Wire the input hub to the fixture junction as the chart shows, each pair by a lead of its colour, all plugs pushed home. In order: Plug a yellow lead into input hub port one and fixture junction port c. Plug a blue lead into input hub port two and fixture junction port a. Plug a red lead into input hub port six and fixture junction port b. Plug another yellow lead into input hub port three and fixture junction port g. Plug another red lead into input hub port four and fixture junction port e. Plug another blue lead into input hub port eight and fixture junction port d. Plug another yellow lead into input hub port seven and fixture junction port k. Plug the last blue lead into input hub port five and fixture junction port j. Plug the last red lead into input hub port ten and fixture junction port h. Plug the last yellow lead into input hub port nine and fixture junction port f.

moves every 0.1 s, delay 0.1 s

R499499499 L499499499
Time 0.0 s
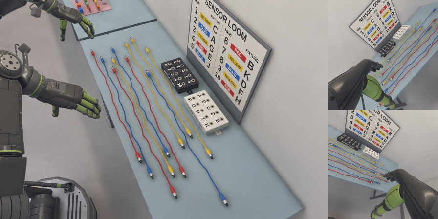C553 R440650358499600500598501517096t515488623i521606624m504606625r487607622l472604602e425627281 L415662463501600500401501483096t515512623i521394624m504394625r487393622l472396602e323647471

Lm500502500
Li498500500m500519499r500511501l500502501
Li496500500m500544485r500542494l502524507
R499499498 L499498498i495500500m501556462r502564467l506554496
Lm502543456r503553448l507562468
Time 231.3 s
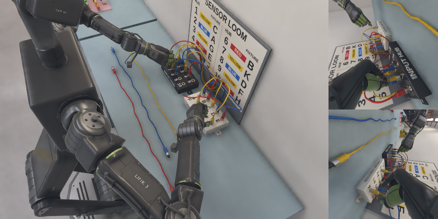C553 R545708392570565530457504590011t515528624i515566625m506543574r490541566l478539560e512660283 L514704477571548551440504580000t515460626i516445627m506455563r490457556l478459551e403666511

hold
L499502501
hold
hold
L498504501t501481494i503520493
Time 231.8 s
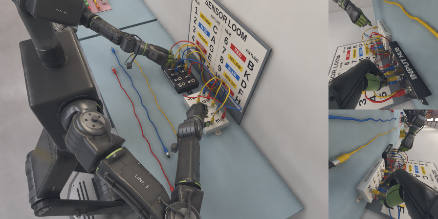C553 R545708392570565530457504590011t515528624i515566625m506543574r490541566l478539560e512660283 L514704477572547551440505580000t515460626i516445627m506455563r490457556l478459551e402666510

L498505502t502480493i504521492
Lt500480493
Lt499480493
L499502501t502487495i502514495m500501503r500501502l500500501
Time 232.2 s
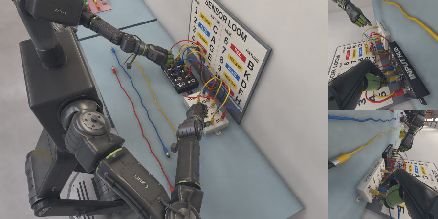C553 R545708392570565530457504590011t515528624i515566625m506543574r490541566l478539560e512660283 L514705478572547551440505580000t514459626i516445626m506455563r490457556l478459551e402666510

L499502501500500501500t501501498i500498500m500501506r500501503l501501503
L499505501499503505500t501510499i499493499m500501510r500502508l501502507
L499508501497506508500t501511499i499490499m500500509r500501505
L500507501496508509500t501511499i499490498m500500505
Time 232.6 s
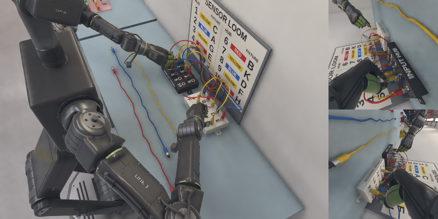C553 R545708392570565530457504590011t515528624i515566625m506543574r490541566l478539560e512660283 L514707478571552547444502582003t515466625i516440626m506456572r490459562l479461557e403663511

L500505501496509509500t500505500i499495500m500500502r500500502l500500502
L499504502496508509500t500501500i500499500l500500502
L499504502497507509500r500500502
L499504501498506507500r500500502
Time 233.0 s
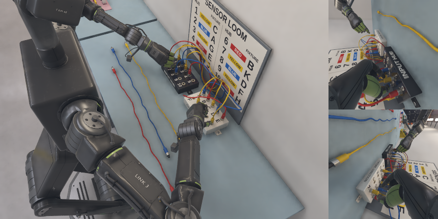C553 R545708392570565530457504590011t515528624i515566625m506543574r490541566l478539560e512660283 L514710478568564536454500589010t515471624i515435625m506456574r490459564l478461559e407654513

L500503500498503504500t500499500i500501500
Lr500501501
hold
hold
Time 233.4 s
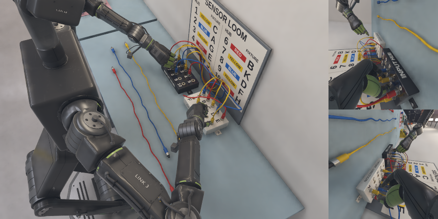C553 R545708392570565530457504590011t515528624i515566625m506543574r490541566l478539560e512660283 L514711478567567533456500590008t515470624i515436625m506456574r490460566l479461560e409651514

hold
hold
L499499499
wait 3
L498498498
L498498497t500495500i500505500
hold
Lt500495500i500505500
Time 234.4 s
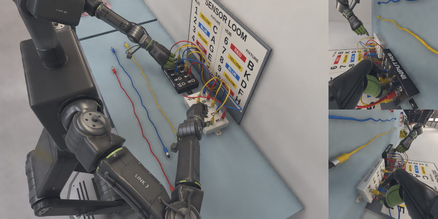C553 R545708392570565530457504590011t515528624i515566625m506543574r490541566l478539560e512660283 L514711478567567533456500590006t515468624i515438626m506456574r490460566l479461560e408651514

Li500502500
Lt500495498i501506498l500500499
Lt501490496i502511496m500500497r500500497l500500497
Lt501486495i502515495l501500497
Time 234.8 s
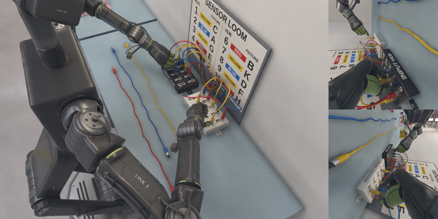C553 R545708392570565530457504590011t515528624i515566625m506543574r490541566l478539560e512660283 L514711478567567533456500590002t515466624i516441625m506456573r490460565l478461559e408651514

Li502513495m500500497r500500497
Lm500500497r500500497l501499498
Lm500500497l501500498
Lm500500497r500500497l500500498
Lt502483494i503516494m500500497r500500497l500500498
Lt503474489i505525489m500500497l500500498
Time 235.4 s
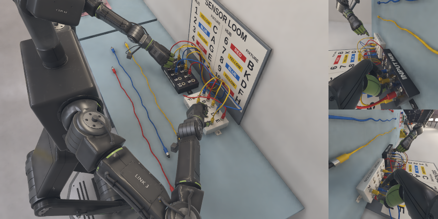C553 R545708392570565530457504590011t515528624i515566625m506543574r490541566l478539560e512660283 L514711478567567533456500590002t515465624i516441625m506456568r490460560l479460555e408651514

L499501500t503471487i505528487m500500497r500499498l500499498
L499505502499501500500i505528486m500500497r500499498l500499498
L498509504498500501500m500500497
L498513506498500501500m500499498r500499498
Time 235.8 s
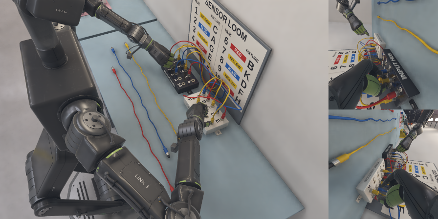C553 R545707392570565530457504590011t515528624i515566625m506543574r490541566l478539560e512660283 L514711478568567531457501590000t514464623i516441625m507456565r490459558l478459552e409651514

L497515507t505473488i505529486l500499499
L497514507
Lt507473488r500498499
hold
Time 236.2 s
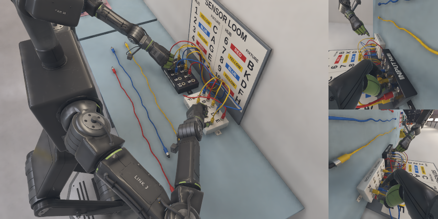C553 R545708392570565530457503590011t515528624i515566625m506543574r490541566l478539560e512660283 L514713478569567529458503591000t512463623i516441625m507455563r490459556l478458551e409651514

hold
L498507503t508477491i505525489
L498503502501500501500t506484494i503518493
L499501501500500500500t502494498i501506498
L499499500500500500500t499501500i500499500
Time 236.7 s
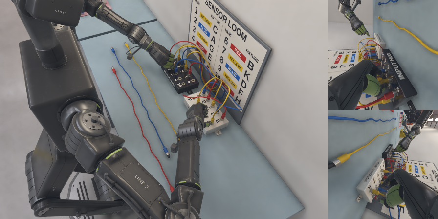C553 R545708392570565530457503590011t515528624i515566625m506543574r490541566l478539560e512660283 L514713478569567529458503591001t513464623i516441625m507455563r490457556l478458551e409651514

Lt499502500i500497500
L499499500t499504500i499495500
L498498499t501507500i499494500m500502503r500502504l501502502
L497496498t502506501m500501504r500501504l500501503
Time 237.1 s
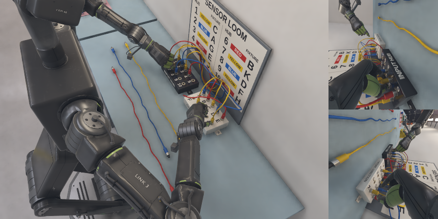C553 R545708392570565530457504590011t515528624i515566625m506543574r490541566l478539560e512660283 L514713478568567529458503591006t512467624i515437625m507455563r490457556l478458551e409651514

L495493497i500498500m500501508r500502507l501502506
L493490496
L489485495t501500500m500500503r500500504l500501502
R498498499 L485480494500501500500i500501500m500500502r500500502l500500502
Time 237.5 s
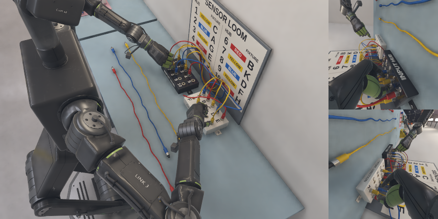C553 R545708392570565530457504590011t515528624i515566625m506543574r490541566l478539560e512660283 L512710477568567529458503591013t514473624i515433625m507457571r490459563l479461557e405649514

R493490497496497501500 L484478494502504504500m500500502r500500502
R488483494491494504500 L485479494503506509500
R489483494488491505500 L488483495504509512500m499500502r500500502l500500502
R491488496487490506500 L490487497504511514500m499500502
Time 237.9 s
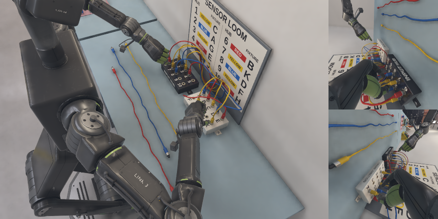C553 R542703390566570529452510587011t515528624i515566625m506543574r490541566l478539560e513655283 L505701475564571527464497593012t515472624i515434626m507457573r490459565l478461558e402641514

R492489497486490507500 L491489498504512515500
R492490496486490507500 L491490499504511514500
R491490494486490506500 L490490500505511514500r500501500
R491491493486490506500 L488490501505511514500
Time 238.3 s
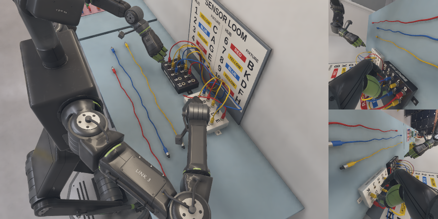C553 R538699388555581523437522575011t515528624i515566625m506543574r490541566l478539560e518650288 L501698474552582522483485597012t515472624i515434626m506457574r490459566l478461560e407637514

R490491493486490507500 L485491503505511515500
R490492492486490507500 L484492505505511515500
R490493490486490506500 L482493507504511514500
R490494489486490506500 L480493509504511514500
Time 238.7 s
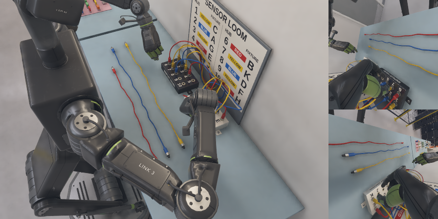C553 R534696385544589513424529558011t515528624i515566625m506543574r490541566l478539560e522647294 L494694476537590521504476597012t515472624i515434626m506457574r490460566l478461560e411634513

R489494489486490506500e509491515 L478493510505511515500
R488494488486490506500e509490516 L477494510505511515500
R488495487486490506500 L477495511505510514500
R488496486486490507500 L476496511505510514500
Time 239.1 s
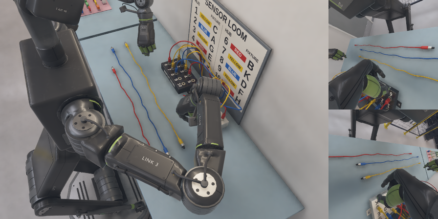C553 R529694379534594500414532539011t515528624i515566625m506543574r490541566l478539560e526644300 L484692480521595522526473593012t515472624i515434626m506457574r490460566l478461560e413632513

R488495487486490506500 L475496511505511515500e508491498
R488496487486490506500 L475497512506511515500
R488497487486490506500 L477497512506511514500
R488498487486490506500 L477498511505511514500
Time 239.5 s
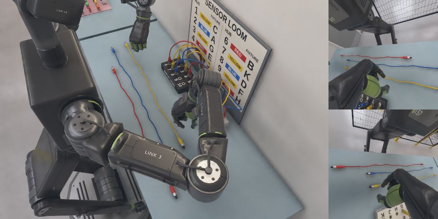C553 R523693373526595484406529518011t515528624i515566625m506543574r490541566l478539560e529642307 L472691486504596528547474584012t515472624i515434626m506457574r490460566l478461560e416629512

R489499488486490506500 L477499510505511515500
R489500489486490506500 L479500509505510515500e510494498
R490501490486490506500e506495520 L481501508505511515500e513493497
R491503491486490506500e505491521 L483502507505511514500
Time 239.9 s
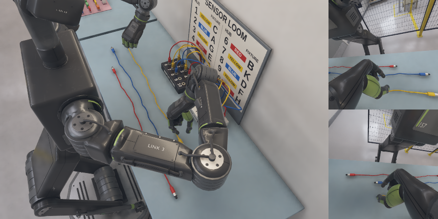C553 R519693367521592468402522497011t515528624i515566625m506543574r490541566l478539560e531641314 L462691491488593535565480573012t515472624i515434626m506457574r490460566l478461560e419627512

R492504492486490506500e505492523 L484504506505511514500
R492505492486490506500e504491523 L484505505505511514500
R492507493487490506500e503488525 L486507505505511514500
R492508493486490506500e503490527 L486508504505511514500
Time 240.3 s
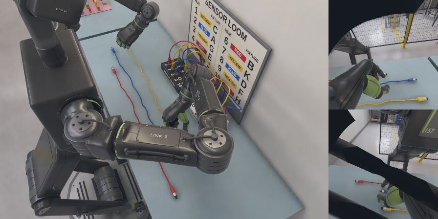C553 R515695363519586452403510478011t515528624i515566625m506543574r490541566l478539560e533637324 L455693495476586545580491560012t515472624i515434626m506457574r490460566l478461560e425628511

R493508493486490506500e502490530 L487508504505511514500
R493512492487491506500e500491531 L486511505504510513500
R492514491490493505500e500500522 L483513506503508511500
R490512491494495503500 L482512506503506507500
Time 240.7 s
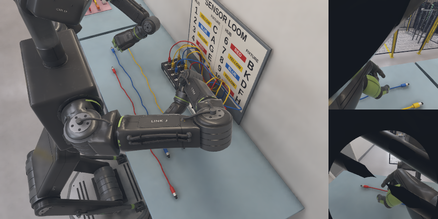C553 R512699360520576438407495464011t515528624i515566625m506543574r490541566l478539560e533634336 L449698498467577555589505546012t515472624i515434626m506457574r490460566l478461560e431631510

R493508493497497501500 L489507503
L496502500
hold
hold
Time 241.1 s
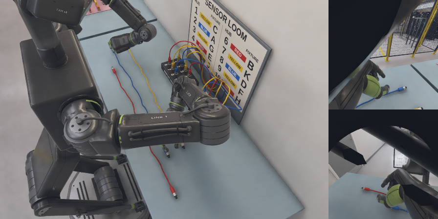C553 R510702358521574436408492461011t515528624i515566625m506543574r490541566l478539560e533636337 L445700499466574558590508543012t515472624i515434626m506457574r490460566l478461560e430632510

hold
hold
R499499498
hold
hold
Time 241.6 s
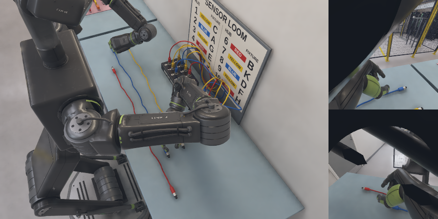C553 R510702358521574436408492461011t515528624i515566625m506543574r490541566l478539560e533636337 L445701499466574558590508543012t515472624i515434626m506457574r490460566l478461560e430632510

hold
B500504500
B501515500
B502528501
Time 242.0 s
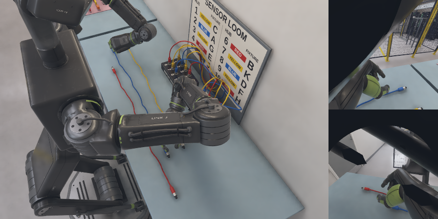C553 R510703359521574437408492461011t515528624i515566625m506543574r490541566l478539560e532636339 L444700501466574558590508543012t515472624i515434626m506457574r490460566l478461560e429632513

B503536501
B503536502
B502526501
B501512500
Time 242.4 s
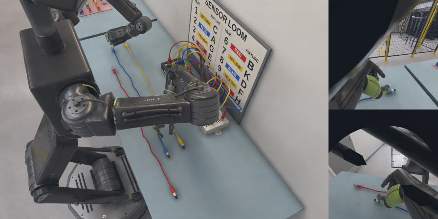C553 R504702376521573436409492460011t515528624i515566625m506543574r490541566l478539560e528636353 L438701517466575557590508543012t515472624i515434626m506457574r490460566l478461560e424632526

L502495491501500501500
hold
hold
hold
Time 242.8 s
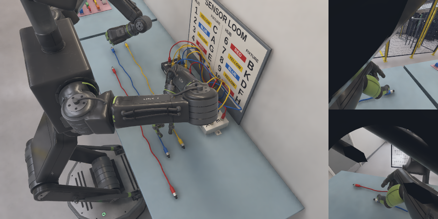C553 R505703372521574437408492461011t515528624i515566625m506543574r490541566l478539560e528636353 L439700514465574558590509543012t515472624i515434626m506457574r490460566l478461560e425632526

hold
hold
hold
hold
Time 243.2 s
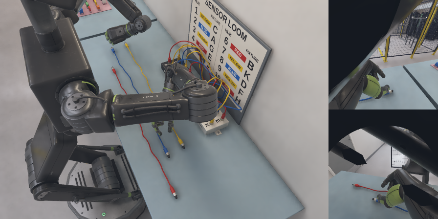C553 R504702375521574436408492460011t515528624i515566625m506543574r490541566l478539560e528636354 L438701516465574557590509543012t515472624i515434626m506457574r490460566l478461560e424632526

hold
R499509499 L500508498
R499518500 L500519498
R500524500 L501525498
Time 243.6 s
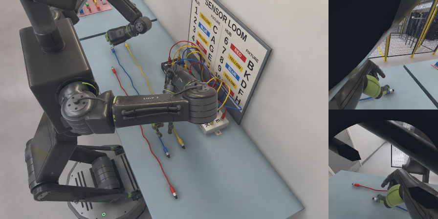C553 R504706374521574436408492461011t515528624i515566625m506543574r490541566l478539560e528638354 L439705515465574557590509544012t515472624i515434626m506457574r490460566l478461560e426634526

R500526499 L501525498
R500524498 L500522498
R499519497 L499518498
R499514497 L499514499500500499500
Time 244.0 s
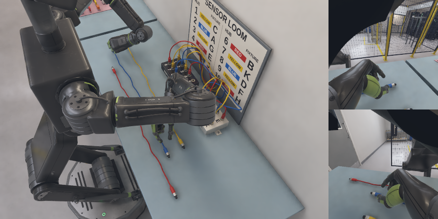C553 R505717374521574436408492461011t515528624i515566625m506543574r490541566l478539560e528645356 L439715515465574557590509544012t515472624i515434626m506457574r490460566l478461560e430640525

R500510498 L499510500
R500505498 L499505500
hold
hold
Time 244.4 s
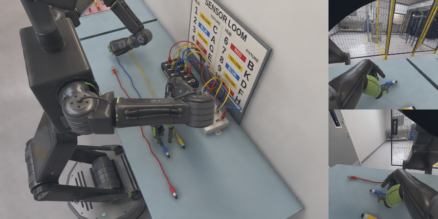C553 R505720374521574436408492461011t515528624i515566625m506543574r490541566l478539560e528647357 L439718515465574557590508544012t515472624i515434626m506457574r490460566l478461560e430642525

hold
R500499499500501500500
L499499499
R500502494 L496501503500501500500e500497500
R499505489 L493504507
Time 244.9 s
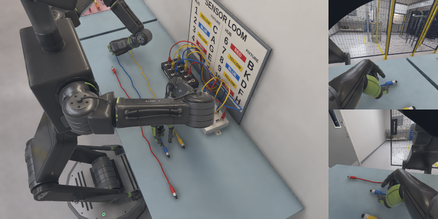C553 R505720373521574436408492461011t515528624i515566625m506543574r490541566l478539560e528647356 L438719516466574557590508543012t515472624i515434626m506457574r490460566l478461560e430641525

R500508489 L493507507501501500500
R500511491 L494510505501502500500
R500511495 L496511503
R500511498 L498510501
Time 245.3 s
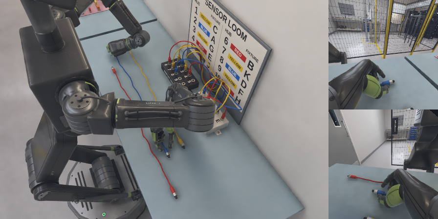C553 R505725369520574436408492462011t515528624i515566625m506543574r490541566l478539560e528649354 L436723519467574559591508541012t515472624i515434626m506457574r490460566l478461560e429643525

R500508499 L499508499
R499506499 L500506499
R499505498
Rt496498500
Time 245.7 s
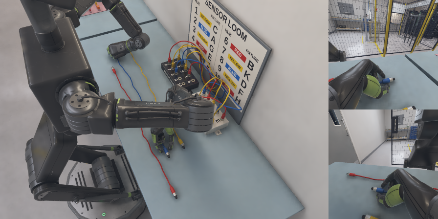C553 R505727370521574436408493461010t519530624i515566625m506543574r490541566l478539560e528651355 L436725519467574559591508541010t517471624i515434626m506457574r490460566l478461560e430645525

Rt494498500 L499501499
Rt493497500 Lt496502501
Rt494502501i500496500 Lt496498501i500505500
Rt495502501 Lt497497500
Ri500495500 Lt497496500i500506500
Rt495504500i500495500 Lt497495500i500506500
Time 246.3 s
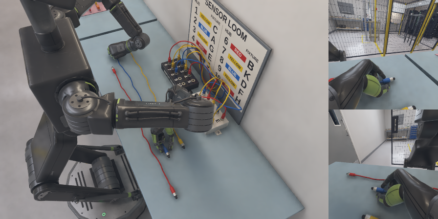C553 R505727370521574436408493461007t520531625i516563625m506543574r490541566l478539560e528651355 L437725519467574559591507541006t518469625i515438626m506457574r490460566l478461560e430645525

Rt495504500i500495500 Li501506500
Rt495505500i500494500 Lt497495500i501506500
Rt495506500i500494500 Lt497496498i501505498
Rt495503499i500497499 Lt497490496i501509496m500500498r500499498l501500498
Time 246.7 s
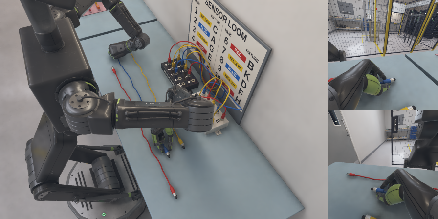C553 R505727370521574436408492461003t520533625i516559626m506543574r490541566l478539560e528651355 L436725519467574559591507541003t518467625i516442626m506457574r490460566l478461560e430645525

Rt496508497i501492497m500500499r500500499l501500499 Lt498485494i502514494m501500497r500500497
Rt497513495i502487495m500500497r500500497l501500497 Lt498484495l501500497
Rt497516494i503485494 Lt498486495m500500497r500500497
Rm500500497r500500497 Lm500500497r500500497l501500497
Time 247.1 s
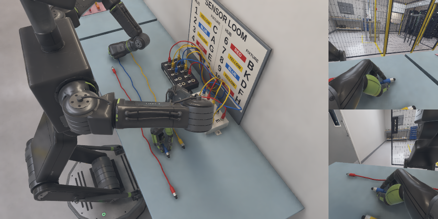C553 R505727370521574436408492461001t519535624i516558626m506544572r490540564l479539557e528651355 L436726519467574559591507541001t519466624i516443625m507457571r491460563l479461557e430645525

Ri502485494m500500497r500500497l501501497 Lm500500497
Rm500500497 Lm500500497r500500497l500500498
Lt498486496m500500497l500500498
R499502499t498514496m500500497r500500497l500500498 L499499498
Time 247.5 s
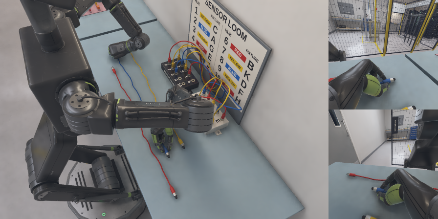C553 R505727369521574436408492461001t519535624i516558625m506544569r490540561l479540555e528651355 L436726519467574559591508541002t519466624i516443625m506456568r491460560l479460554e430645525

R499496500501501500500 L500494498m500500497r499499497l500499498
R498488502501502499500 L501487497500499498500
R498481503504505496500t498512496i502487496m500500497r500501498l500501498 L502481495501496494500t499490497i501509497m500500497l500499498
R498479503508508493500t499508498i502491498r500501498 L501479495501492490500t500494498i501505498m500499498r500499499l500499499
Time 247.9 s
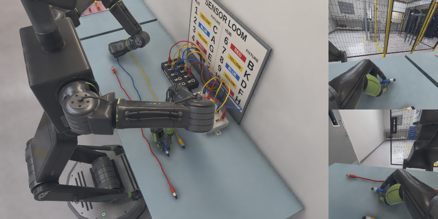C553 R505722371520575437407495465001t518535625i516558625m506544566r490540558l479540553e528647353 L437721518469575558590504544002t517466624i516443625m507456565r490459557l479459552e427642526

R498479502510510492500t499506498i501493498l500501499 L502479494500489487500m500499499r500498500
R499479502511512491500m500501499r499502499l500501500 L503479494500488486500i501506498m500499501
R501478503511512491500t500507498r499501500 L506478493501489486500m500500501l500500501
R504476503511512491500l500500501 L509475491501489485500
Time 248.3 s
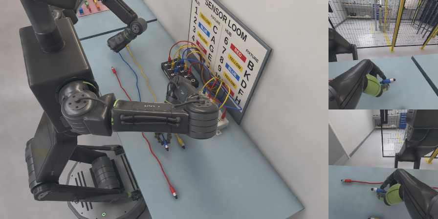C553 R504714372521582446403513481003t518534625i516558626m506545564r490542557l478541552e527638341 L439713515476581554580486558003t517466624i516442625m507455564r490458557l478459552e415637529

R506472504511512491500 L513471489500488485500e480486501
R507469505512512490500 L516469487500488485500
R509467505512512490500 L519466485500488485500
R510466505511512491500e488478474 L520465485500488486500
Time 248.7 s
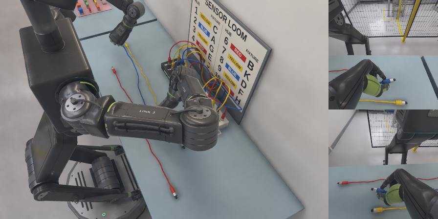C553 R508701375525587457404529503003t518534625i516558626m506545564r490542557l478541552e523630328 L446699510486585550563469571003t517466624i516442625m507455564r490458557l478459552e407631529

R512465505511512491500t501508498m500499501r500500501e487480477 L522465485501488486500t502493498i501507498
R515465505511511490500 L524465485501488486500t502491498i501509498
R519467504511512490500 L528467485500488485500t502493498i501507498m500500499r500500499l501500499e504484496
R524470502511512491500i501492498 L533469486500489485500t501492498i501509497
